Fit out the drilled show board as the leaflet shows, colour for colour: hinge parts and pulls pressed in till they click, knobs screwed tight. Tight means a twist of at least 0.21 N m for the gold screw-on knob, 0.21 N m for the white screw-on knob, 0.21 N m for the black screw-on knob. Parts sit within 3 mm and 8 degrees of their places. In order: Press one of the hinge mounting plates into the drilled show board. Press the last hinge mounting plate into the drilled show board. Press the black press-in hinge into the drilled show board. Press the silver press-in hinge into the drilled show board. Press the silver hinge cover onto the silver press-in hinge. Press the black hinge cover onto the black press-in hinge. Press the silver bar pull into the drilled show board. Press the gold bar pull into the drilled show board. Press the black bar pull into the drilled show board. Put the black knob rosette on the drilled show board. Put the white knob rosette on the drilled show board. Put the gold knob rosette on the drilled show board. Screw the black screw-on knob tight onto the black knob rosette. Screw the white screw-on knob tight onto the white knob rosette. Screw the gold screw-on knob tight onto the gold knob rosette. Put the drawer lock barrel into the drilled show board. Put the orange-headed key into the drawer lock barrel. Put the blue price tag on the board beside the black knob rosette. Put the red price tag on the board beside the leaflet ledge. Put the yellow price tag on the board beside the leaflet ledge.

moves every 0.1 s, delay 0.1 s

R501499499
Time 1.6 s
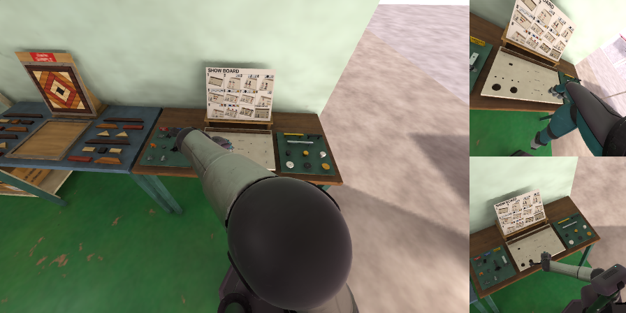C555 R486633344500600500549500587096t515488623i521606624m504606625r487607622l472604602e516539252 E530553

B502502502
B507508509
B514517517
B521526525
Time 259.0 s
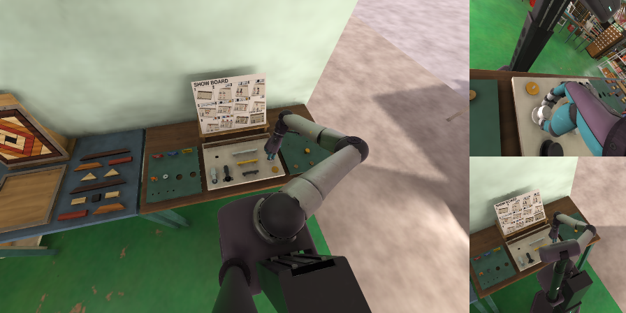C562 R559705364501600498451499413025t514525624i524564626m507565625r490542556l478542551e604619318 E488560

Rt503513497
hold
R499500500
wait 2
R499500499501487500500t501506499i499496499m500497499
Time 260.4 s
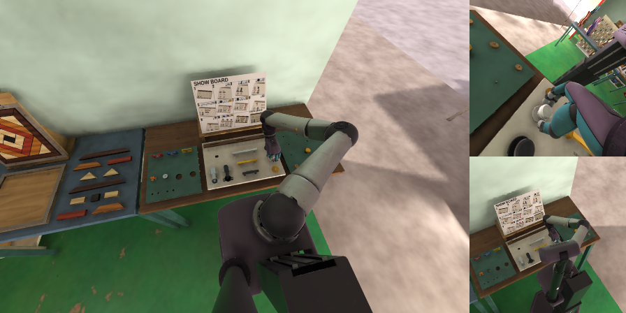C562 R559704364501600501554500416035t514521624i524571626m507571625r490542557l478541552e593609330 E488560

R499499500499429499500i500500499r500499506l501499504
R499499500500429499500
R499499500500429500500r500500504l500500502e504469491
R499499499500429500500r500500502l500500502
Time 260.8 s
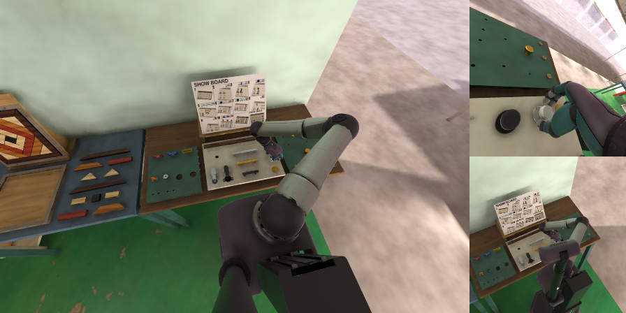C562 R560706365501600501598500479034t515522624i524571625m507572625r490541563l479540556e592601330 E488560

R498499499500429500500r500500502e512468480
R498499498500429499500l500500502
R498499497500429499500r500500502e518467470
R498499497500429500500
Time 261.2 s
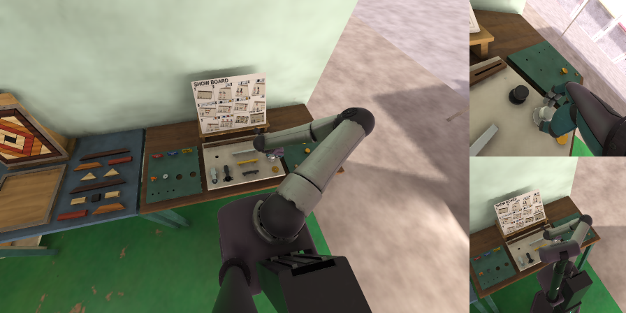C562 R559705365500600501584499554035t516522624i524571625m507572625r490541565l478540558e596590324 E488560

R498499497500429500500e523471459
R499499497500428500500t499501500
R500499497500428500500e524483456
R501499496500428500500
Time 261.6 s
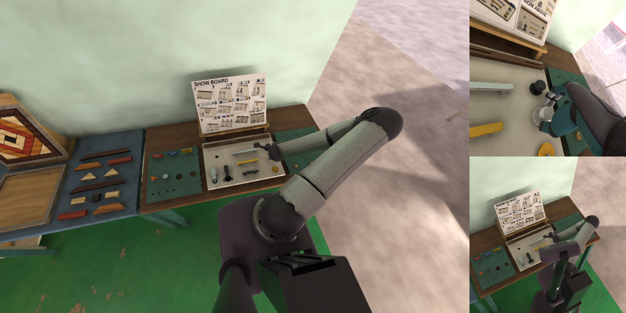C562 R558705366499600501520500598035t516521625i524571625m507572625r490541566l478540559e602581312 E488560

R502499495500429500500t498502500
R504499495500429500500
R505500496500429500500t498503499
R506500497500429500500t498504499e519534487
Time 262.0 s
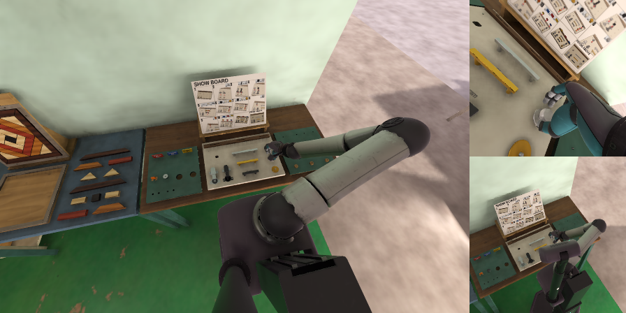C562 R557705365500600500444500583036t516521625i524571625m507572625r490541566l478540559e610584302 E488560

R506500499500429500500t497504499
R504499500500429500500
R503498500500430501500
R502498500500430501500
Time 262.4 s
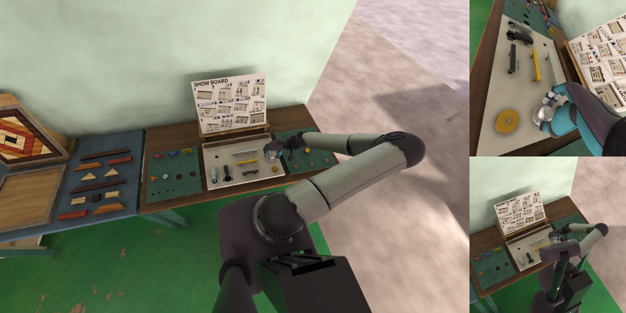C562 R558706364501600500402501518034t514523624i524571625m507572625r490541566l478540559e611595305 E488560

R501498500499430501500
R501499501499429500500
R500498502499429500500t500501500
R500498502499429500500
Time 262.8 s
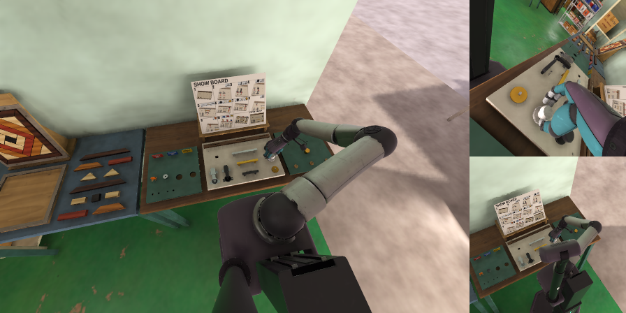C562 R559706363500600501418501443033t514524624i524571625m507572625r490541566l478540559e603600319 E488560

R500498501499431500500t501500500e462503541
R499498501499438500500
R499498501499449499500
R498498501499466499500
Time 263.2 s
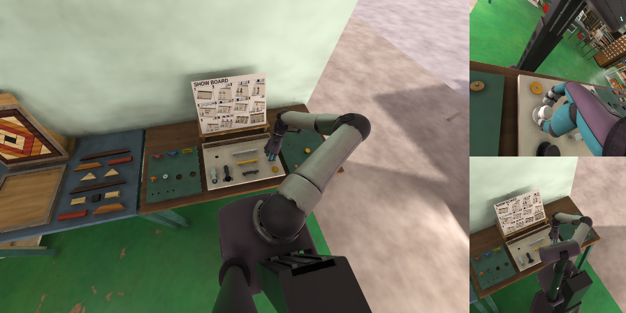C562 R560705363499600501478501403033t515523624i524571625m507572625r490541566l478540559e592600330 E488560

R499499501
Rt500499500
hold
hold
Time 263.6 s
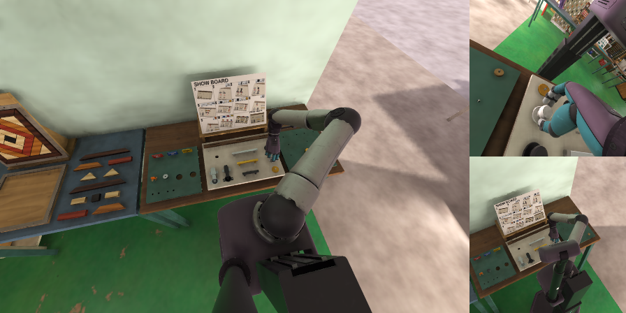C562 R560705364500600500500500400034t515523624i524571625m507572625r490541566l478540559e590599332 E488560

hold
Rt500505500i499496500m500495500l501499501
hold
Rm500495500
Rt500499500i500496501m500499500
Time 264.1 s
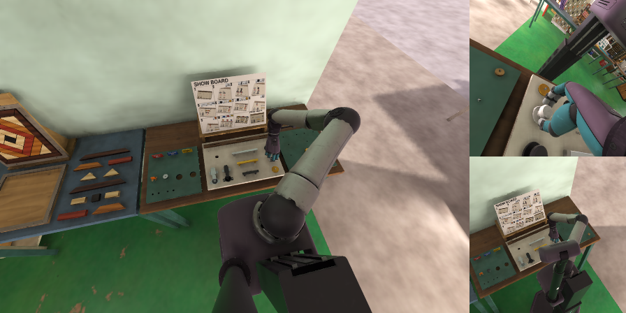C562 R559705364500600500500500400028t515525624i523568625m507568626r490541566l479539560e589599332 E488560

hold
Ri500496500
Rt500503499i500498499m500498499
Rt501508499i500497499m500496499r500500498l500501498
Rt501510498i500496498m500495498r500500497l500500497
hold
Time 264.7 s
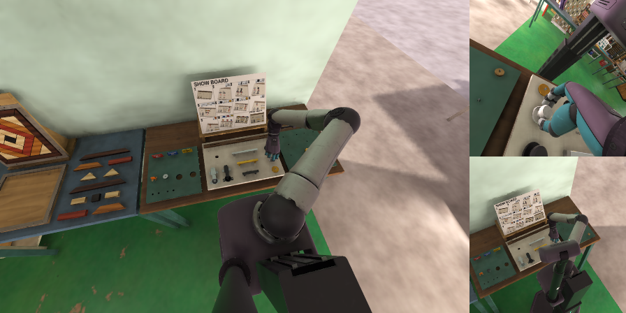C562 R559705364500600500500500400026t515525624i524565626m507567626r490541566l479539559e589599332 E488560

R499499499500507500500i499495499r499500497l501500497
R499499498500519500500r499500497e511506492
R499499498501536500500l501501498
R499499498501551500500m499495499r500500497l500500498
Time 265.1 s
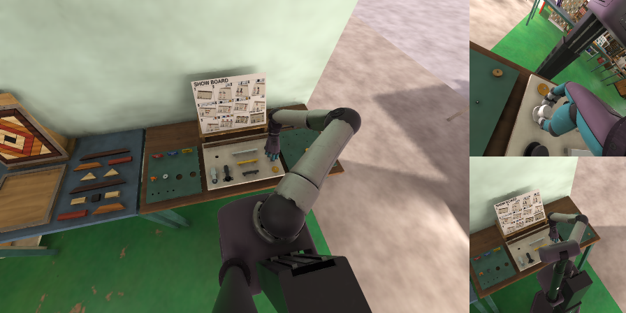C562 R559705364501600500488500401026t515525624i524565625m507567625r490540562l479539556e592600330 E488560

R499499498500562501500
R498499499500568501500r500501497l500500498
R498499499500571501500e537497455
R498499499500571501500
